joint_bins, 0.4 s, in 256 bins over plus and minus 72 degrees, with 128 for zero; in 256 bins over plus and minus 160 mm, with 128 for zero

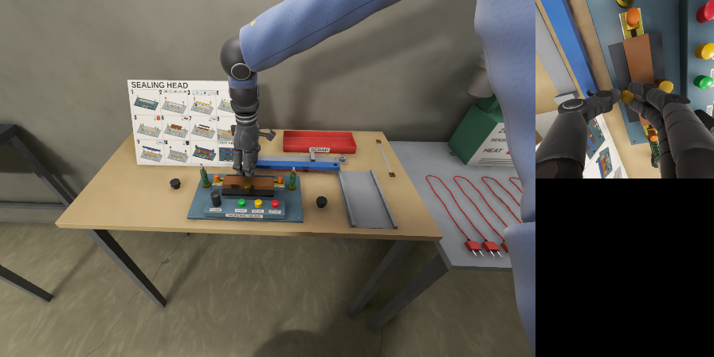R joints 121 13 -126 105 -55 22 23, 726 10 63, 0 0 -100, -91 40 0, 12, tips 0 -18 177, 15 15 177, -15 18 177. Torso joints 603. Base. Head -4 43. Camera 139 -10 574, 72 -5 -69, -7 -100 0

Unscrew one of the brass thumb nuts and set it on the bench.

134 123 118 129 140 131 55 0 128 128 128 128 128 128 128 128 128 128 128 128 128 128 128
